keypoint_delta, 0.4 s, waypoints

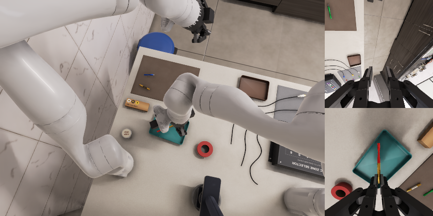R 50 837 207, 0 100 0, -34 0 94, 5. L 139 618 475, 51 79 33, 6 -42 91, 30. Camera 903, 0 95 30, 100 0 0

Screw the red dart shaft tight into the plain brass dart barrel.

R500504496497499504503499495 L500500500
